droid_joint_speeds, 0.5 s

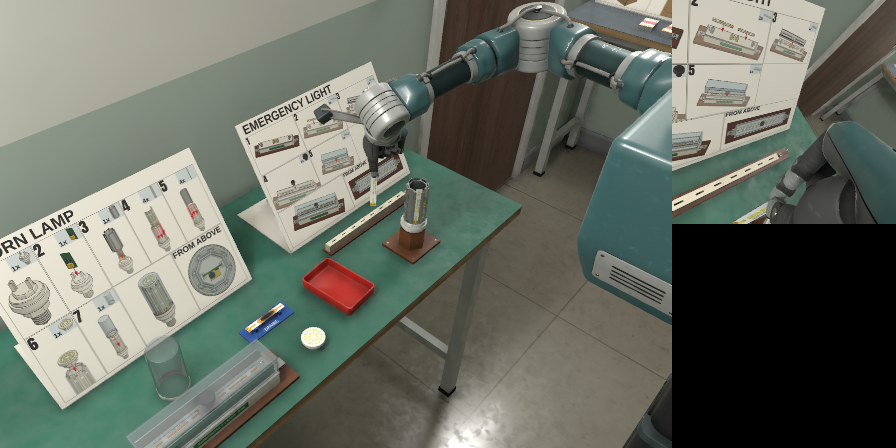R joints 88 20 -100 95 58 -105 131, 559 -43 217, 2 -2 -100, 56 -83 3, 0, tips 15 39 124, 17 52 126, 6 44 65, -10 41 58, -21 40 53. Torso joints 788. Base. Camera -30 674 874, 53 -54 -66, -72 -70 0

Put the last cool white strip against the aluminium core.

[0.52, -0.02, -0.40, -0.06, 1.15, -0.16, 1.12, 1.00, 0.000, 0.000, 0.000, 0.000, 0.000, 0.000, 0.000, 0.000, 0.000, 0.000, 0.000, 0.000, -0.001, 0.002, -0.001, 0.002, 0.000, 0.000, 0.000]
